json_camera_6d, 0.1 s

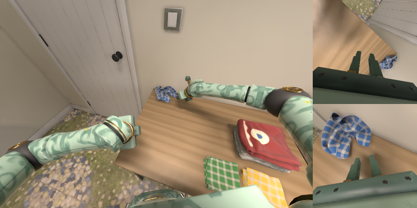R 164 -47 727, -21 15 97, 92 -29 25, 25. L -97 121 467, 7 22 97, -14 -96 23, 22. Base. Head -8 48. Camera 1347, 0 -67 -74
{"right": {"position": [0.164, -0.047, 0.727], "rotation": [-0.319, -0.945, 0.078, 0.924, -0.291, 0.249], "gripper": 0.025}, "left": {"position": [-0.097, 0.121, 0.467], "rotation": [-0.988, 0.150, 0.033, -0.139, -0.964, 0.229], "gripper": 0.022}, "base": [0.000, 0.000, 0.000], "head": [-0.139, 0.837]}

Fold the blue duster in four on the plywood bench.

{"right": {"position": [0.165, -0.050, 0.741], "rotation": [-0.300, -0.951, 0.077, 0.929, -0.273, 0.250], "gripper": 0.025}, "left": {"position": [-0.097, 0.121, 0.467], "rotation": [-0.988, 0.150, 0.034, -0.139, -0.964, 0.229], "gripper": 0.022}, "base": [0.000, 0.000, 0.000], "head": [-0.139, 0.837]}
